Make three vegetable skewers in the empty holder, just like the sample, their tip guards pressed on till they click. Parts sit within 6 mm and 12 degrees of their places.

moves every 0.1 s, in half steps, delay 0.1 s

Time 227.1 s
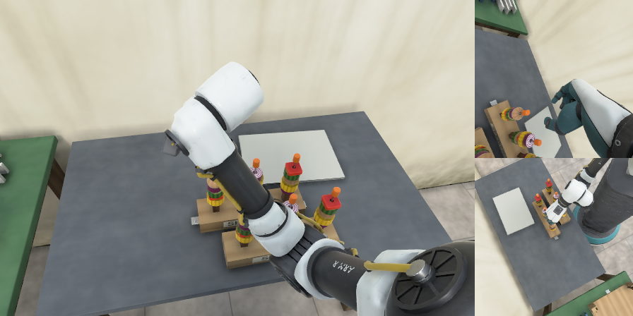C550 R491608362521595521436498576021t515522624i515571625m506544574r490540566l479539560e534624303

hold
hold
hold
hold
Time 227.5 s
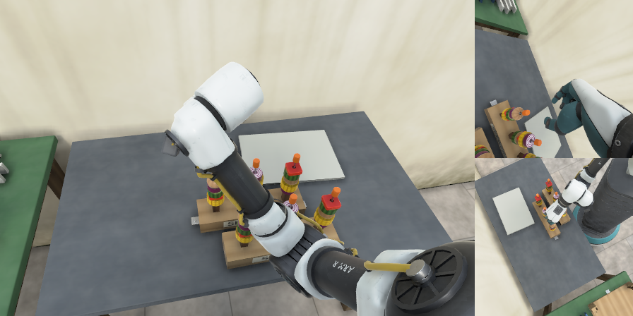C550 R491608362521595521436498576021t515522624i515571625m506544574r490540566l479539560e534624303

done
